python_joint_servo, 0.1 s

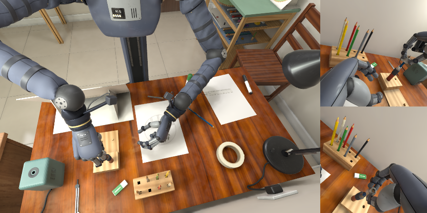R joints 99 31 -116 95 59 -48 69, 615 -101 165, 0 0 -100, 98 22 0, 13, tips 15 32 124, 24 60 125, 6 61 125, -11 43 56, -22 42 51. L joints 26 36 -50 97 54 -19 61, 549 29 103, 5 -90 -43, -100 -5 0, 33, tips 15 -23 124, 24 -71 125, 6 -71 125, -10 -40 66, -21 -39 60. Torso joints 689. Base. Camera 764 70 708, -50 7 -86, 9 100 3
right.servo_j([1.726, 0.543, -2.033, 1.658, 1.028, -0.833, 1.205])
right.gripper.move(0.013)
right.move_thumb(0.015, 0.032, 0.124)
right.move_index(0.024, 0.060, 0.125)
right.move_middle(0.006, 0.061, 0.125)
right.move_ring(-0.011, 0.043, 0.056)
right.move_little(-0.022, 0.042, 0.051)
left.servo_j([0.447, 0.634, -0.866, 1.701, 0.950, -0.323, 1.069])
left.gripper.move(0.033)
left.move_thumb(0.015, -0.023, 0.124)
left.move_index(0.024, -0.071, 0.125)
left.move_middle(0.006, -0.071, 0.125)
left.move_ring(-0.010, -0.040, 0.066)
left.move_little(-0.021, -0.039, 0.060)
torso.move(0.689)
base.move(0.000, 0.000, 0.000)

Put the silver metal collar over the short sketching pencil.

right.servo_j([1.712, 0.541, -2.033, 1.653, 1.012, -0.828, 1.213])
right.gripper.move(0.000)
right.move_thumb(0.016, 0.043, 0.121)
right.move_index(0.023, 0.054, 0.123)
right.move_middle(0.005, 0.056, 0.123)
right.move_ring(-0.011, 0.043, 0.055)
right.move_little(-0.021, 0.042, 0.051)
left.move_middle(0.006, -0.070, 0.125)
left.move_ring(-0.010, -0.041, 0.066)
